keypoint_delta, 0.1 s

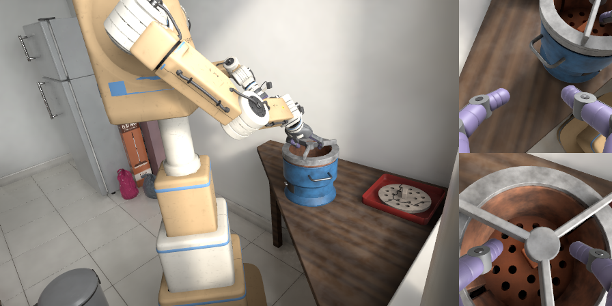R 238 477 992, 41 77 50, 84 -11 -53, 64, tips 0 -40 145, 0 41 147. L 151 428 1188, 54 77 -34, -53 0 -85, 50, tips 0 33 146, 0 -33 146. Base. Camera 682, -5 43 90, 99 11 0

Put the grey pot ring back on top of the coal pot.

R500499500495500503503499498t500499500i500501500 L500500500502500504498500496i500500500 B500500500
